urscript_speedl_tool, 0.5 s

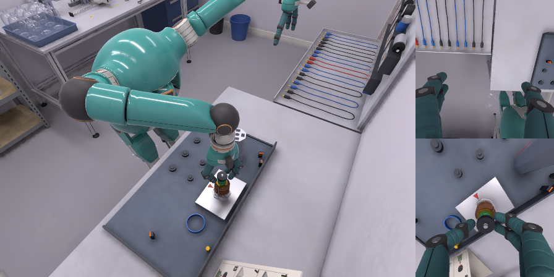R 28 599 371, 1 100 0, 91 -1 41, 32, tips 0 -25 146, 12 24 146, -12 24 146. L 287 427 905, 0 100 0, -55 0 -83, 126, tips 0 75 145, 12 -74 147, -12 -74 147. Base. Camera 728, -2 76 65, 100 2 0

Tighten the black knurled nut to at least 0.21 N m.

speedl(in_tool([-0.003, -0.001, 0.000, -0.01, 0.01, -1.05]), a=5) # right
rq_move(188) # right
set_thumb([0.000, -0.002, 0.000]) # right
set_index([0.000, 0.000, 0.000]) # right
set_middle([0.000, 0.000, 0.000]) # right
speedl(in_tool([0.000, 0.000, 0.000, 0.00, 0.00, 0.00]), a=5) # left
rq_move(0) # left
set_thumb([0.000, 0.000, 0.000]) # left
set_index([0.000, 0.000, 0.000]) # left
set_middle([0.000, 0.000, 0.000]) # left
set_base([0.000, 0.000, 0.000])
